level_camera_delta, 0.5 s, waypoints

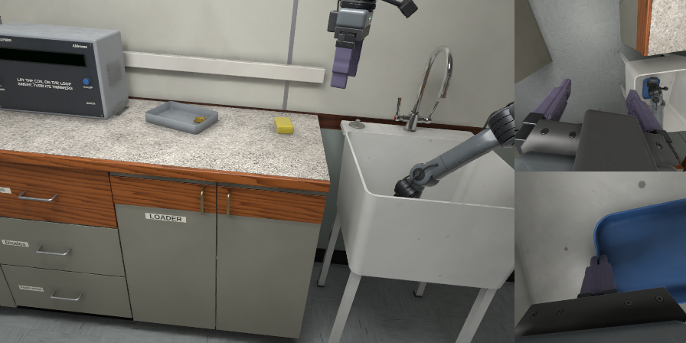R 559 825 1094, 3 94 34, 100 -1 -6, 2. L 186 177 716, 0 100 0, 40 0 92, 94. Base. Camera 1417, 3 50 87, 100 -6 0

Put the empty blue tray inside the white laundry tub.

R501510500500500500498 L500500500 B500500500
